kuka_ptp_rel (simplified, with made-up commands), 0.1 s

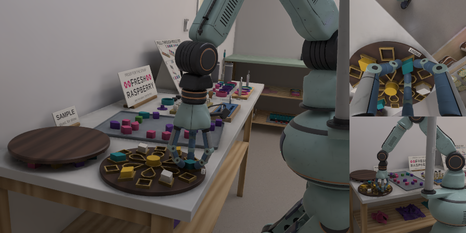R joints -57 36 109 -12 31 -42, 233 402 38, -1 0 -100, -33 94 0, 28, tips 0 -23 146, 19 11 146, -19 11 147. Torso joints 280. Base. Camera -58 1112 365, 41 -87 -27, -89 -44 5

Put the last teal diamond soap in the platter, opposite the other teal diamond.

GRIP(31.2)
